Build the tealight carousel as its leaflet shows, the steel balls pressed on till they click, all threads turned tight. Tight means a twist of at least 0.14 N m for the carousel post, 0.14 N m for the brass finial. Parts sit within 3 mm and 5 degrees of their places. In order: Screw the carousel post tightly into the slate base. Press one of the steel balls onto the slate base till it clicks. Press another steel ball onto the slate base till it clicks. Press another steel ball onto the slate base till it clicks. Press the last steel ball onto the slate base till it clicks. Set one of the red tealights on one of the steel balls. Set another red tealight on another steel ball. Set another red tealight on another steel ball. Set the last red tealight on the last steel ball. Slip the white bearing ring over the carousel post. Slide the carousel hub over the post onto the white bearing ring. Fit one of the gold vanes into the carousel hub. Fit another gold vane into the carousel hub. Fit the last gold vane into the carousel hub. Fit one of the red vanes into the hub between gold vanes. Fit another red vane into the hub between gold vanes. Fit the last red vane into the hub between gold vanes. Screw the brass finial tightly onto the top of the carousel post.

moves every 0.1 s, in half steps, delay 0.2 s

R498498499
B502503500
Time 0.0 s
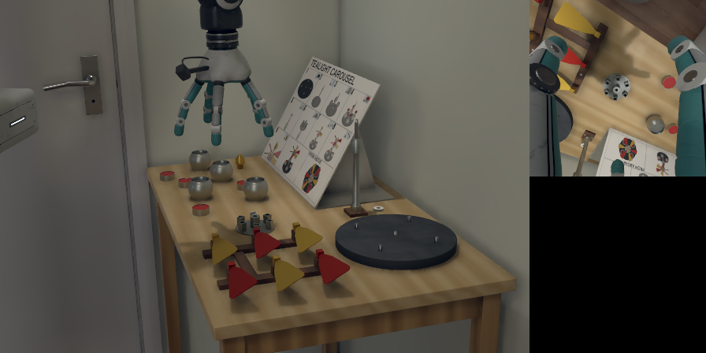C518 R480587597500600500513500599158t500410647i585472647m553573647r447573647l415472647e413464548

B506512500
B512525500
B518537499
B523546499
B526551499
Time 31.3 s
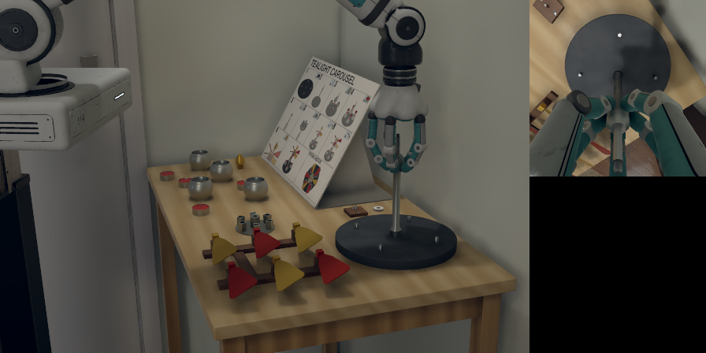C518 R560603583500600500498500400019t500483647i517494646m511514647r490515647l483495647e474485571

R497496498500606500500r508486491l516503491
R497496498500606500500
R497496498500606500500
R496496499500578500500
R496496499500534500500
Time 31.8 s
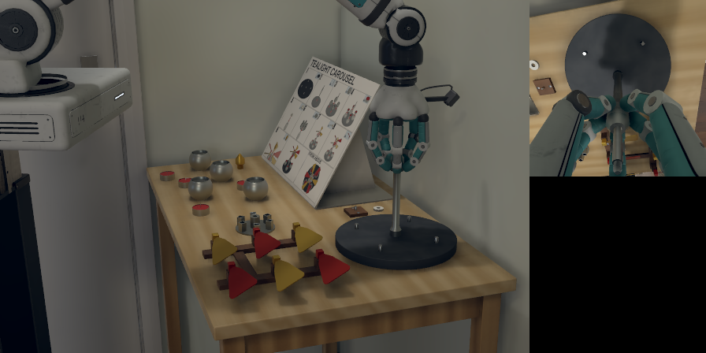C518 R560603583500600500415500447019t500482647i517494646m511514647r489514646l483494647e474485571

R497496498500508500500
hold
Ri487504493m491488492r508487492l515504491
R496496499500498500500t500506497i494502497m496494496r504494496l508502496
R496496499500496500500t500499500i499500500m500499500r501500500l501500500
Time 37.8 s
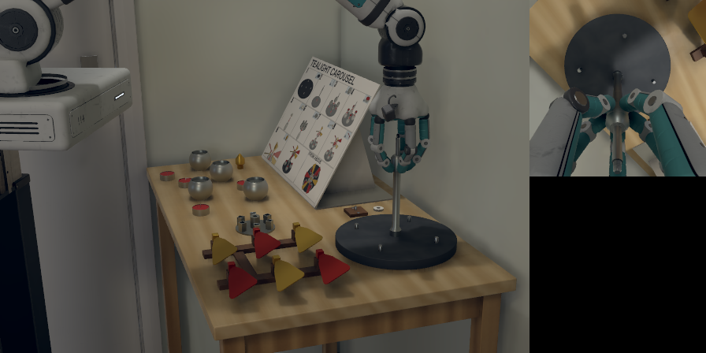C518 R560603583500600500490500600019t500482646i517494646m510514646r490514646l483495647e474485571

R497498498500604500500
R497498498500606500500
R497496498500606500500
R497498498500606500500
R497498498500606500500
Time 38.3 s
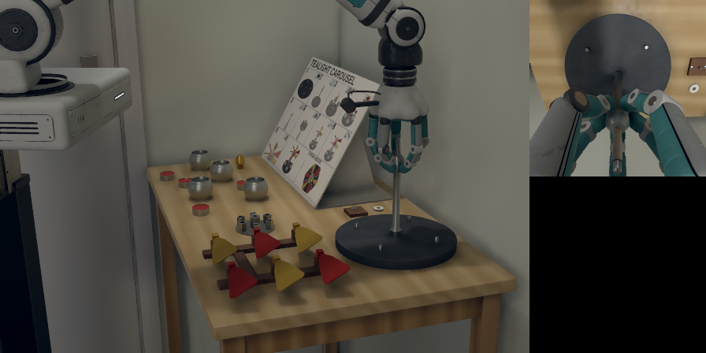C518 R560603583500600500571500570019t500482646i517494646m510514646r490514646l483495647e474485571

R497498498500606500500
R497498498500604500500
R496498499500604500500i485507492r508487492l516502492
R496498499501606498500
R497498498501606498500
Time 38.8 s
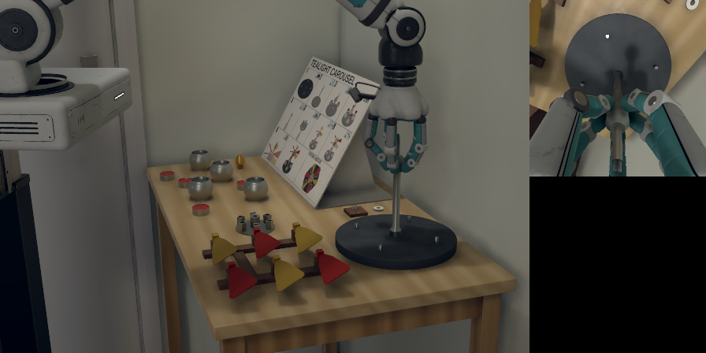C518 R560603583500600500595500470019t500482646i517494646m511514646r490514646l483495647e474485571

R497498498502606501500
R496498499502606501500
R496498499500606500500
R497498498500604500500
R498498499500604500500
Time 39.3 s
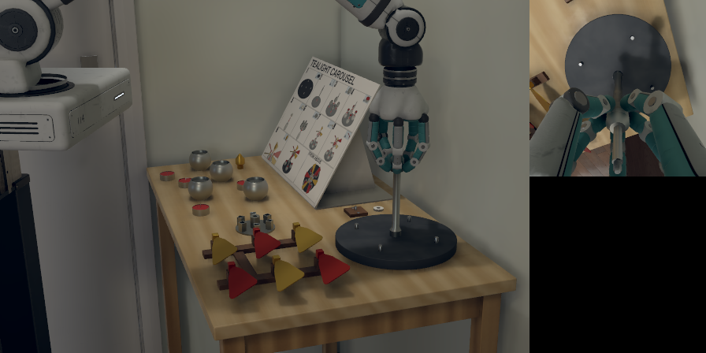C518 R560603583500600500527500404019t500482646i517495647m511514646r490514646l483494647e474485571

R498498499500606500500
R496498499500606500500
R497498498500606500500
R498498499500606500500
R498498499500604500500
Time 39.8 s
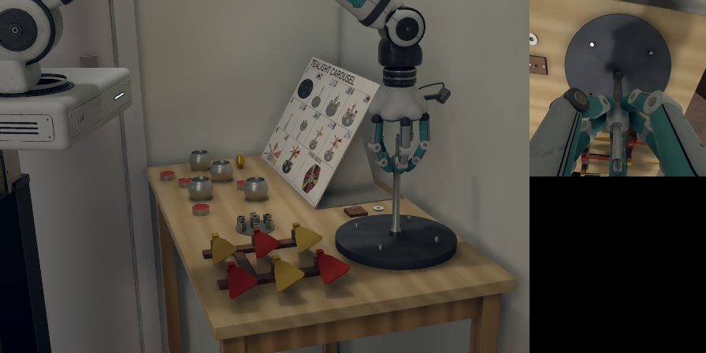C518 R560603583500600500435500424019t500482646i517495647m510514646r490514646l483494647e474485571

R498498499500578500500
R497498498500536500500
hold
hold
R498498499500498500500t500507497i489504494m493492495r505491495l512502494
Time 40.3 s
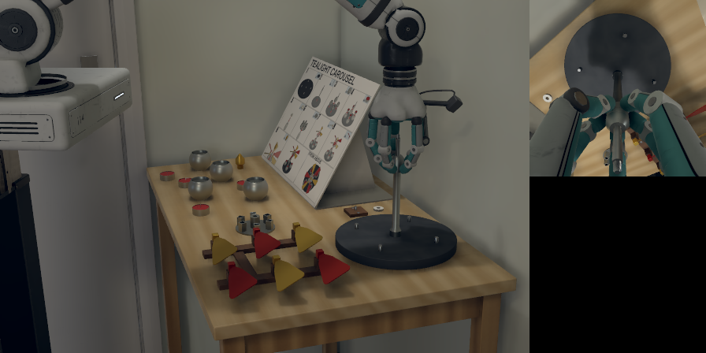C518 R560603583500600500405500470019t500482646i517495647m510514646r490514646l483494647e474485571

R498498499500496500500t500502499i497501499m498498499r502497499l504501499
R498498499500494500500t500499500i501500500m501500500r500501500l499500500
Rm501500500
R497500498500496500500t500499499m501500499r500501499l499500499
R497498498501488498500i501500499m500501499r500501499
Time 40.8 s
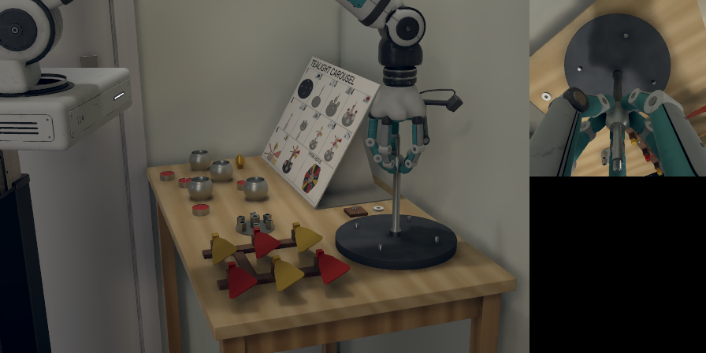C518 R560603583500600500406500467023t500480646i519494647m511516647r489515647l482494647e474486571

R498498499501452498500t500497500i503499500m502503500r498502500l497499500
R498498499500414500500t500497500m502503500r498502500l497499500
R498498499500398500500t500498500i503498500r498502500
R497498498500394500500i502499500r499502500
R497496498500392500500t500500501l499500500
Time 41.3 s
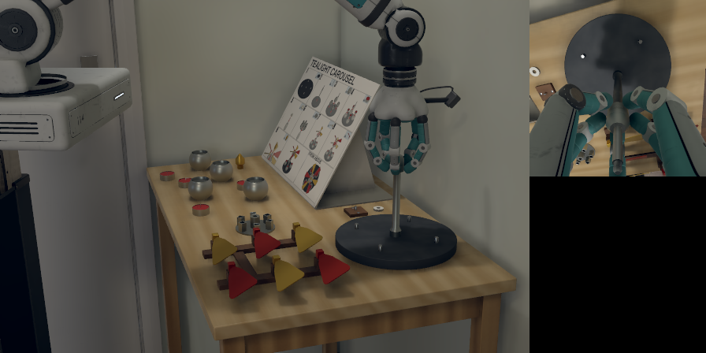C518 R560603583500600500429500429028t500477646i521494647m513518646r487517646l479493647e474485571

R498496499500392500500
R498498499500394500500
R497498498500394500500
R497498498500394500500
R498498499500394500500
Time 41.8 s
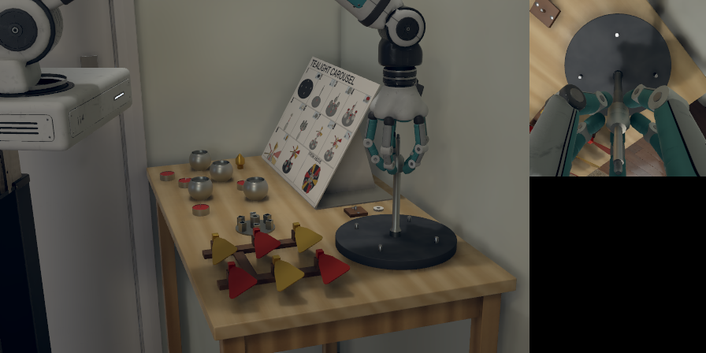C518 R560603583500600500531500405030t500477647i523493647m513519646r486519646l478493647e474485571

R498498499500394500500
R498498499500392500500
R497498498502392501500
R497498498502400501500
R498498499500438500500
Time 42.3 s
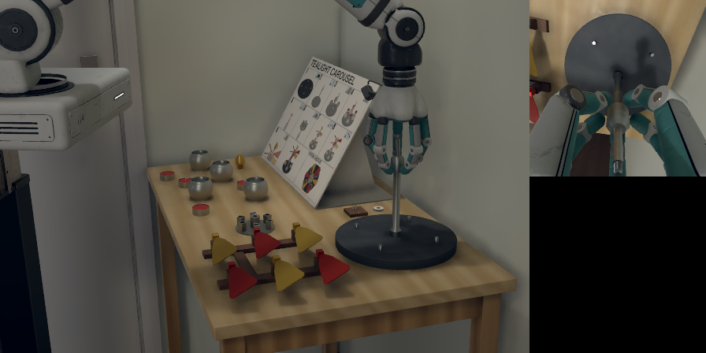C518 R559603583500600500597500475030t500477647i523493647m513519646r486519646l478493647e474485571

hold
hold
hold
Rt500504500i496501500m498497500r502498500l504501500
R497496498501504498500t500506500i495502500m497496500r503496500l505502500
Ri494502500l505502500
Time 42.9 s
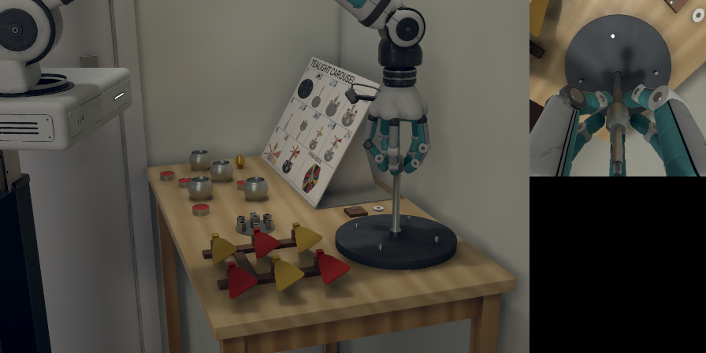C518 R560603583500600500600500502030t500477647i523493647m513519646r486519646l478493647e474486571

R498498496500504500500t500506500i494502500m497496500r503496500l506502500
R498498499500506500500t500501500i494502500m500499500r500500499l501500500
R498498499500506500500t500504498i495501497m497496498r503496498l505502497
R498500499500510500500t500508495i490503493m493491494r506491494l511503493
R499500497500522500500t500511494i487505491m491488492r509487492l515504491
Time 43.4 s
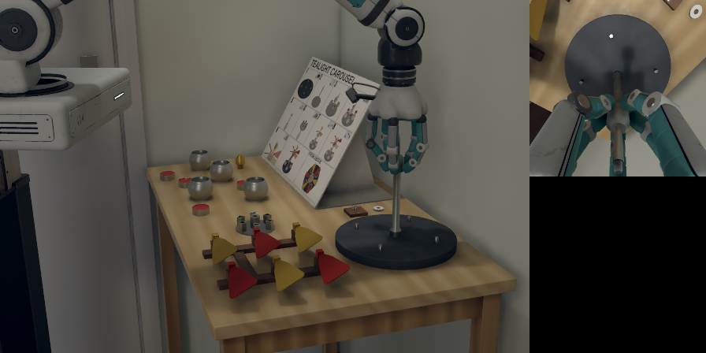C518 R560603583500600500600500497023t500482648i517494648m512516647r488517647l482494648e474485571

R497498498500550500500t500508496i489504494m493491494r506490495l512503494
R497496498500578500500t500508496r506491495
R498496499500592500500t500509495i488505493m491490493r506489494l513503493
R497496498500594500500t500510495i486506492m490489492r507488493l514504492
R497496498501594498500t500511494i485506491m490488491r508487492l515504491
